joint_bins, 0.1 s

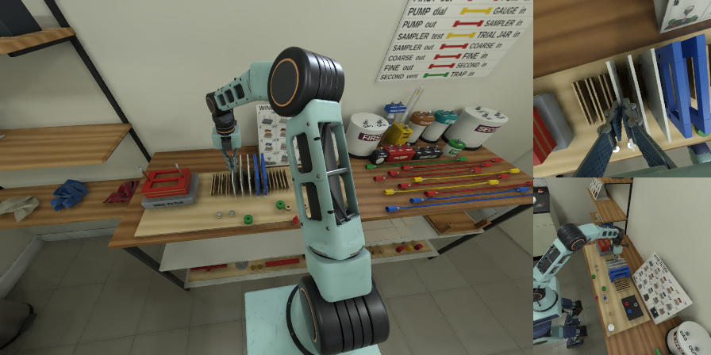R joints -2 40 27 82 -19 63 34, 562 191 118, -1 0 -100, -3 -100 0, 4. Torso joints 352. Base. Camera -1 124 638, 68 -9 -73, -14 -99 0

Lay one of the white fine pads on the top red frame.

128 125 131 126 126 132 128 0 128 128 128 128
